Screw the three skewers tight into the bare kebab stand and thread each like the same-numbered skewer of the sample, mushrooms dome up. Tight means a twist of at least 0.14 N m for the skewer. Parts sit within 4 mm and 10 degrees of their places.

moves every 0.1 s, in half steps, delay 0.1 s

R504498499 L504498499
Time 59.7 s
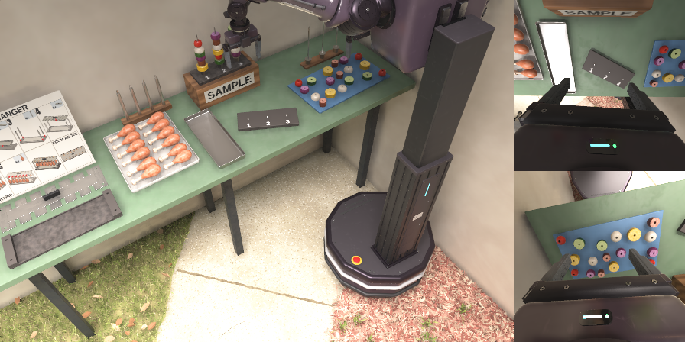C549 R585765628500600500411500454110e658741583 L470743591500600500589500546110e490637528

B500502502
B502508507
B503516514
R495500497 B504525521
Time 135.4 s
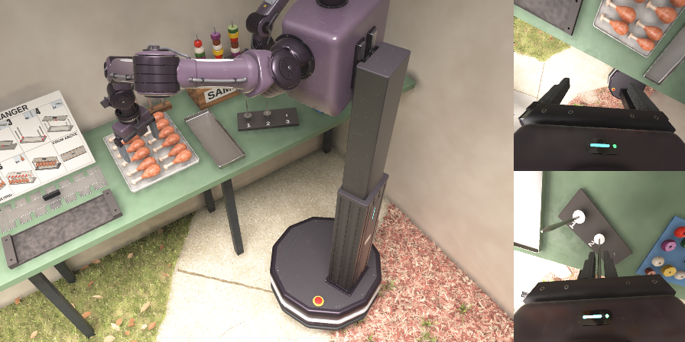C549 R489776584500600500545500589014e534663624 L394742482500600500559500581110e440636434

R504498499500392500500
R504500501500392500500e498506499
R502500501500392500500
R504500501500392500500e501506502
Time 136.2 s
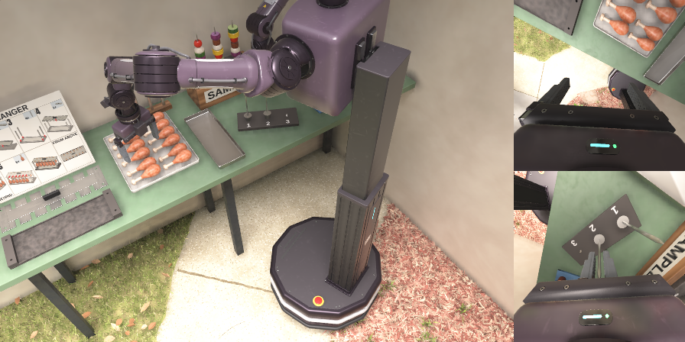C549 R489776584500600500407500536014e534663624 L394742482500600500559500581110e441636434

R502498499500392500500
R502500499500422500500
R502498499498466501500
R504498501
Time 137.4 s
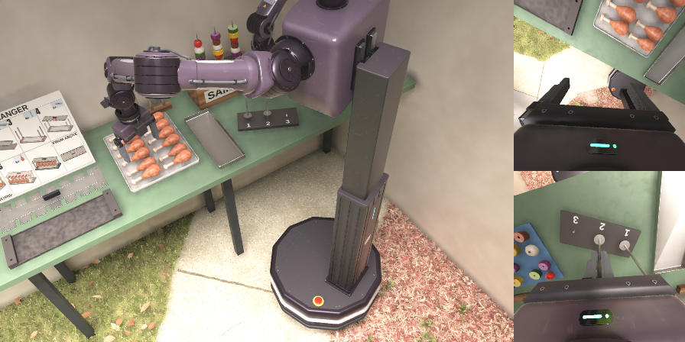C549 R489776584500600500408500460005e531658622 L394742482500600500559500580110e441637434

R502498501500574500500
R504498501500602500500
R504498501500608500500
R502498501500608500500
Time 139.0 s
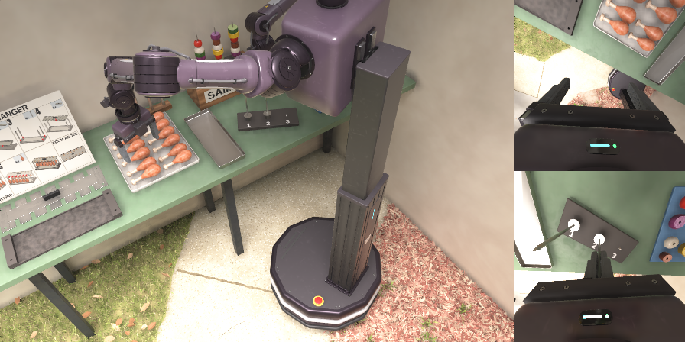C549 R489776584500600499584500554005e542678627 L394742482500600500559500581110e441636434

R504498501500608500500e503516497
R502498501500610500500e496498499
R504500501500610500500
R504498501500608500500e495500497
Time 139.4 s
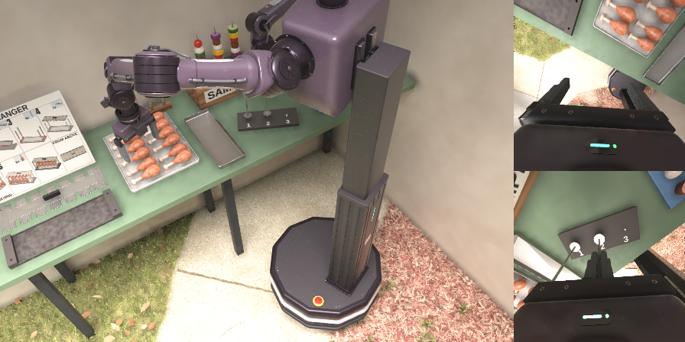C549 R489776584500600500597500474005e543681627 L394742482500600500559500581110e441636434

R504498501500608500500e493496498
R504498501500608500500
R504498499500608500500e495502497
R504498501500608500500e491492498
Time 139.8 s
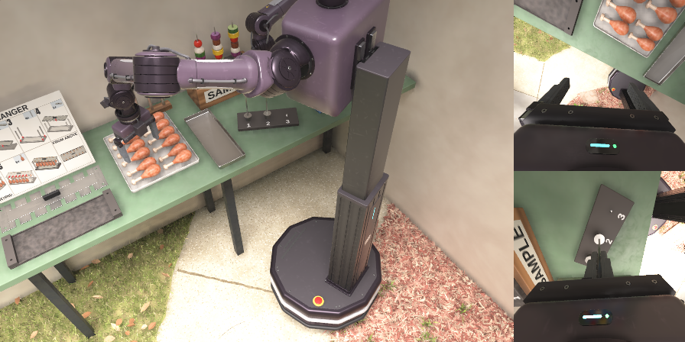C549 R489776584500600500546500411005e544682627 L394742482500600500559500581110e441636434

R504500501500608500500
R504498499500580500500
R504498501500534500500
hold
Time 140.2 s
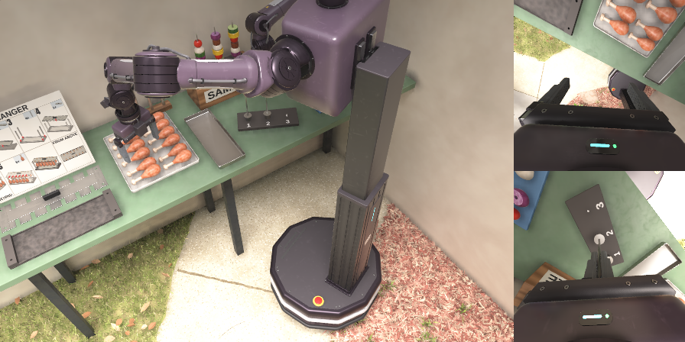C549 R489776584500600500473500404005e544682626 L394742482500600500559500581110e441636434

hold
R504498501500500500510
R502498501500500500509
hold
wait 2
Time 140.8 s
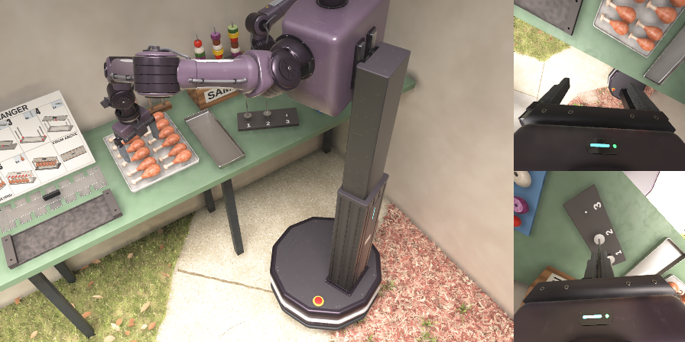C549 R489776584500600500470500405005e544682626 L394742482500600500559500581110e441636434

R504500499
R504500499500490500500
R502500499500450500500e492490500
R502498499500410500500
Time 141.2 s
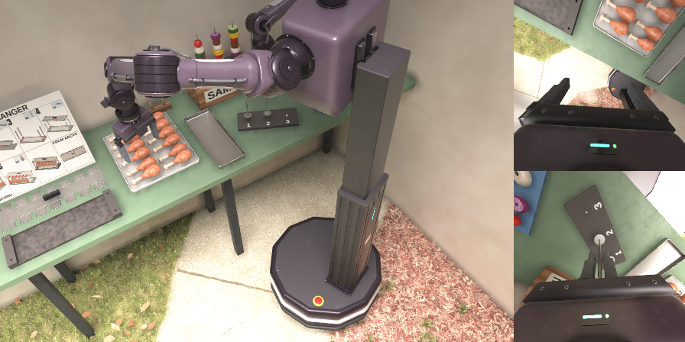C549 R489776584500600500473500404014e544682626 L394742482500600500559500580110e440636434

R502498499500394500500e488478501
R504498499500392500500
R504498501500392500500
R504500499500392500500e487478499
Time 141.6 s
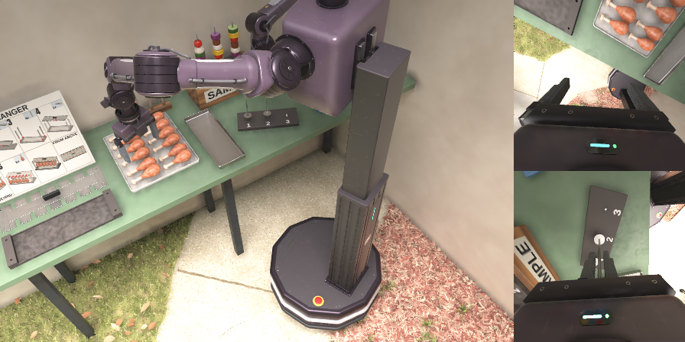C549 R489776584500600500546500411014e542678627 L394742482500600500559500581110e441636434

R502498499500392500500
R502498499500392500500
R502500501500392500500e487480497
R504500501500392500500
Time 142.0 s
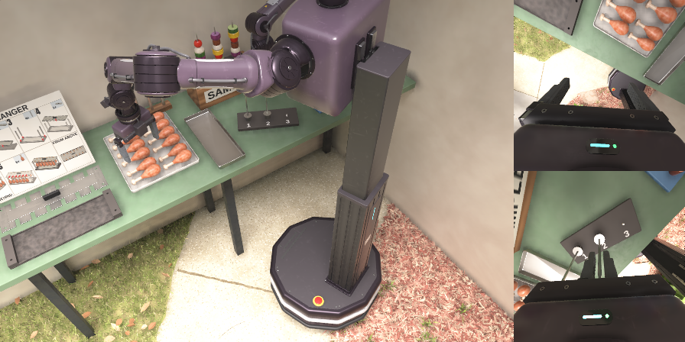C549 R489776584500600500597500475014e540674626 L394742482500600500559500581110e440636434

R504498501500392500500e486474495
R504498499498392501500
R502498499498392501500
R502500501501392502500e482474494
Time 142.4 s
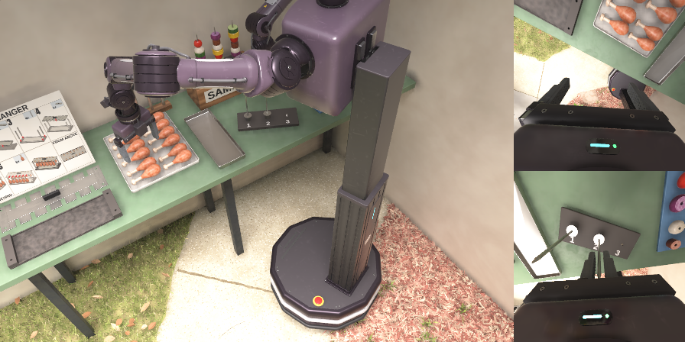C549 R489776584500600500584500555014e537668626 L394742482500600500559500581110e440636434

R502498501501392502500
R502498501500392500500e491488496
R504498499500392500500
R504500499500392500500e498500501
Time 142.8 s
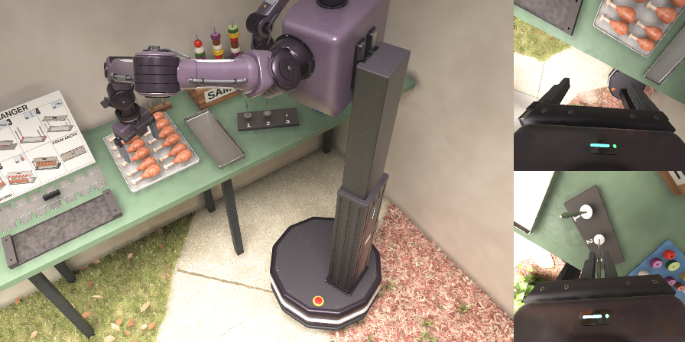C549 R489776584500600500516500599014e534664624 L394742482500600500559500580110e441636434

R502500501500392500500e498504499
R504500501498392501500e498498499
R504498499498392501500e498500501
R502498501500392500500e495500497
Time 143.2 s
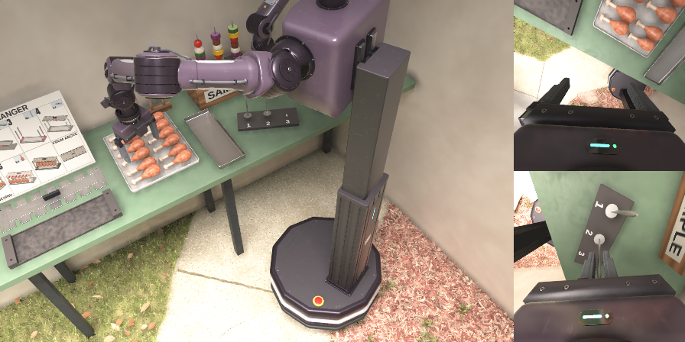C549 R489776584500600500437500578014e534663624 L394742482500600500559500580110e441637434

R502500501500392500500e496504499
R502498499500392500500
R502498501501392502500
R504500501500402500500
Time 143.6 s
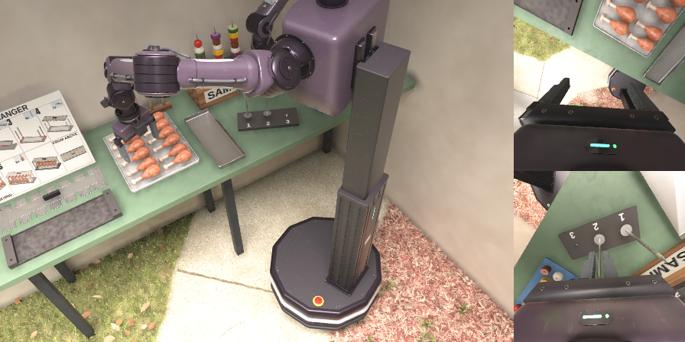C549 R489776584500600500400500506014e533662624 L394742482500600500559500581110e440636434

R504498499500442500500
hold
hold
R504500501500500500486
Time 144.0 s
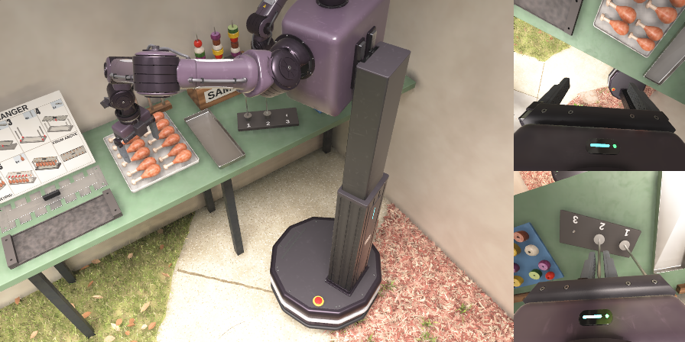C549 R489776584500600500408500460014e532659623 L394742482500600500559500581110e440636434

hold
hold
hold
hold
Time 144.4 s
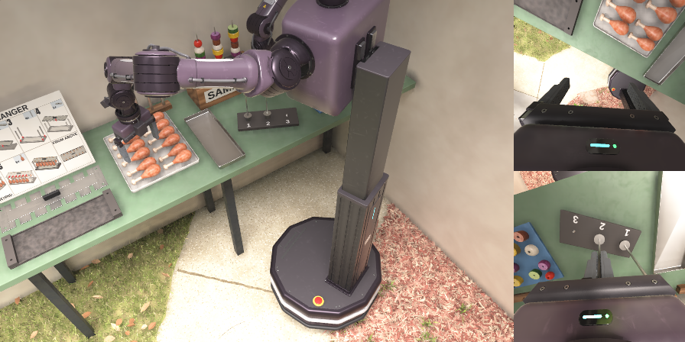C549 R489776584500600500408500460005e531659623 L394742482500600500559500580110e440636434

hold
R504498501500512500500
R504498501500552500500
R502498499500590500500
R502498501500604500500
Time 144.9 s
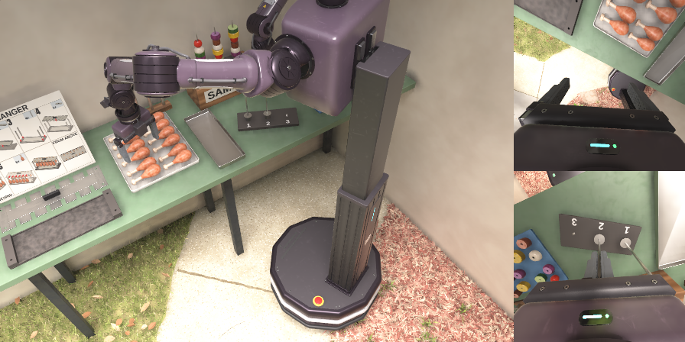C549 R489776584500600500403500477005e533660623 L394742482500600500559500581110e440636434

R504498501500608500500
R504498499500608500500
R502498499500608500500e507522502
R502498501500608500500
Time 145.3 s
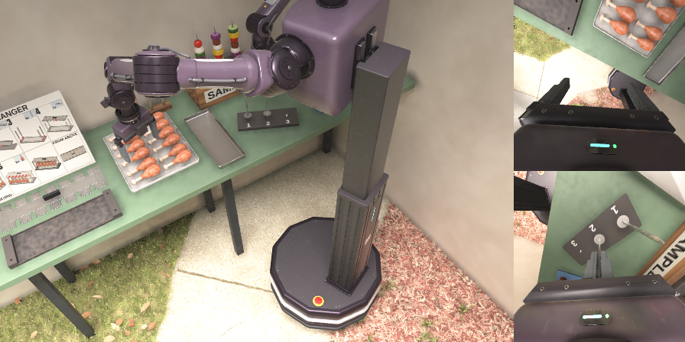C549 R489776584500600500417500555005e536667625 L394742482500600500559500581110e441636434

R504498499500608500500
R504498499500608500500
R502498501500608500500
R502498501501610502500e509518502
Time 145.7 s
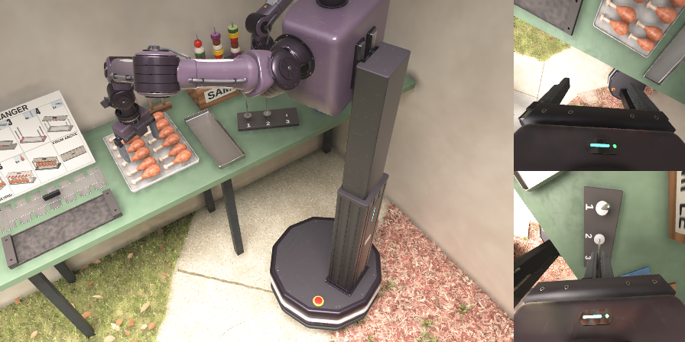C549 R489776584501600500485500599005e539672626 L394742482500600500559500581110e441636434

R504498499501608502500
R502498499500608500500
R502498501500608500500
R504498501501608502500
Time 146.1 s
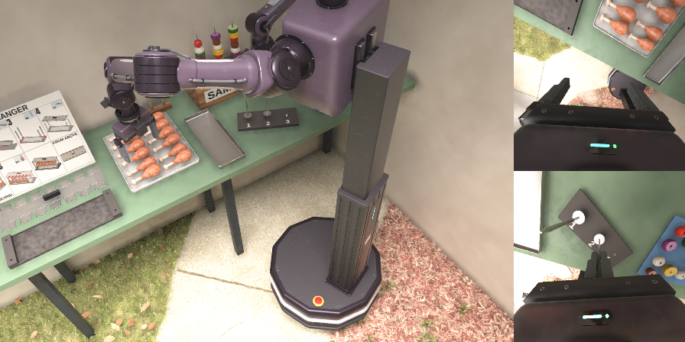C549 R489776584500600500563500577005e541677626 L394742482500600500559500581110e441636434

R504498501500608500500e503516497
R504498499500608500500
R504498499500610500500e502508499
R502498501500610500500e496498499
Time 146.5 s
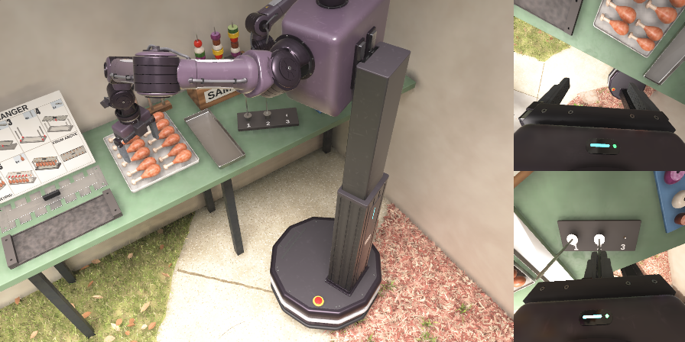C549 R489776584500600500600500506005e543681626 L394742482500600500559500581110e441636434

R504498499500608500500
R504498499500608500500e496498499
R504498501500608500500e494494500
R502498501500608500500
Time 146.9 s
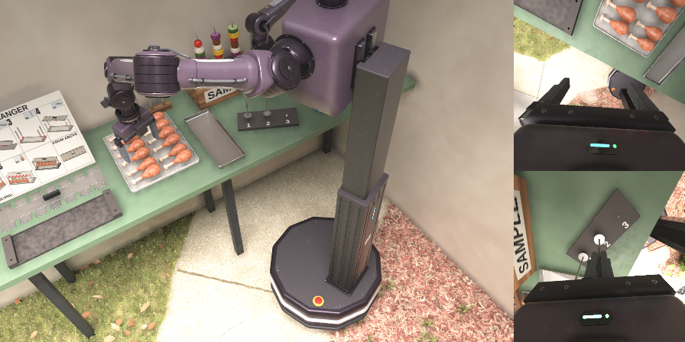C549 R489776584500600500571500429005e543681626 L394742482500600500559500580110e441636434

R504498501500608500500e495500497
R504498501500608500500e496494499
R502498499500598500500
R504498501500558500500
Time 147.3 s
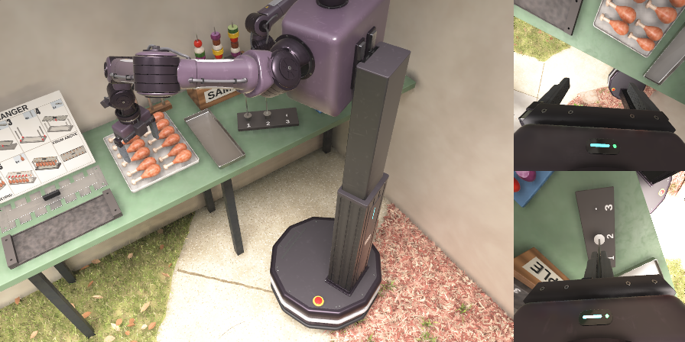C549 R489776584500600500496500400005e543681626 L394742482500600500559500581110e441636434

hold
R502498499500502500500
hold
R504498501500500500510
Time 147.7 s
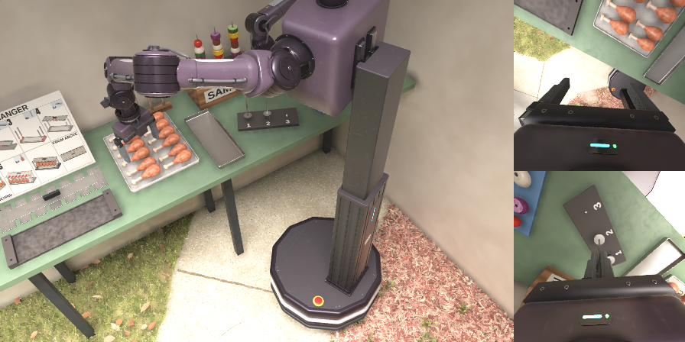C549 R489776584500600500470500405005e544683626 L394742482500600500559500581110e440636434

R504498501500500500509
hold
hold
hold
hold
